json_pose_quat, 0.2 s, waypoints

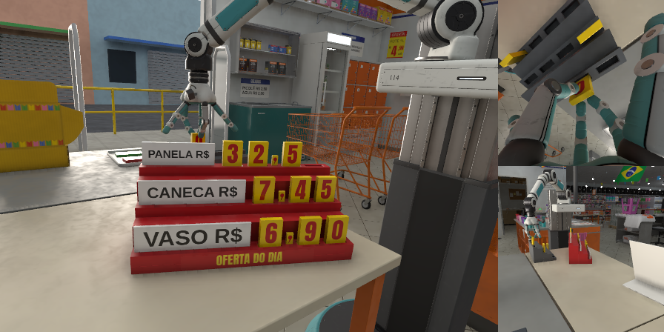R 577 -412 186, 0 0 -100, 3 -100 -1, 22, tips 0 -19 147, 113 -36 129, 11 15 147, -11 15 146, -111 -36 131. Base. Camera 924 474 338, -50 -82 -26, -86 51 6
{"arm": {"position": [0.577, -0.412, 0.186], "rotation": [0.003, -1.000, -0.014, 0.002], "gripper": 0.022, "thumb": [0.000, -0.019, 0.147], "index": [0.113, -0.036, 0.129], "middle": [0.011, 0.015, 0.147], "ring": [-0.011, 0.015, 0.146], "little": [-0.111, -0.036, 0.131]}, "base": [0.000, 0.000, 0.000]}

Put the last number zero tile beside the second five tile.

{"arm": {"position": [0.577, -0.412, 0.187], "gripper": 0.014, "thumb": [0.000, -0.015, 0.147], "index": [0.113, -0.037, 0.129], "middle": [0.008, 0.012, 0.147], "ring": [-0.008, 0.011, 0.146], "little": [-0.113, -0.037, 0.129]}}
